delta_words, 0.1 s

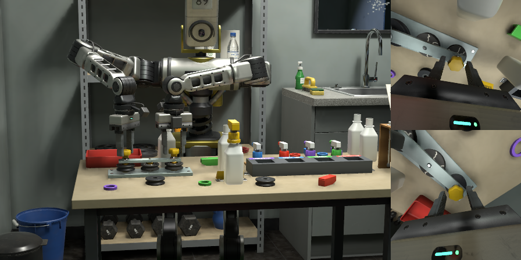R -225 384 1977, 0 100 0, -42 0 -91, 48. L -70 385 1997, 0 100 0, 96 0 28, 48. Base. Camera 464, 0 16 99, 100 0 0

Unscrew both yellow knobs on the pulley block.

R cw 6 L down 1 cw 6 B500500500
